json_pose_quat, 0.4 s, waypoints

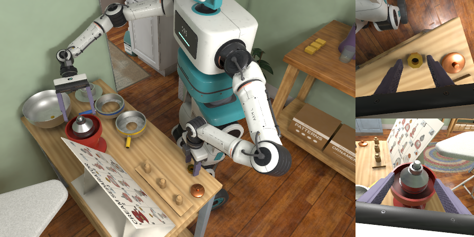R 587 -29 183, 1 87 -50, 100 -1 0, 100. L 207 274 27, 0 0 -100, -4 100 0, 61. Base. Camera 512 805 1001, -27 -61 -74, -93 37 3
{"right": {"position": [0.587, -0.029, 0.183], "rotation": [0.353, -0.614, -0.609, -0.357], "gripper": 0.100}, "left": {"position": [0.207, 0.274, 0.027], "rotation": [0.000, -0.021, 1.000, 0.001], "gripper": 0.061}, "base": [0.000, 0.000, 0.000]}

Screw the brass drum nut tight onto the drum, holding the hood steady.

{"right": {"position": [0.587, 0.007, 0.163], "rotation": [0.352, -0.615, -0.609, -0.358]}, "left": {"position": [0.207, 0.275, 0.014], "rotation": [0.001, -0.021, 1.000, 0.001]}}
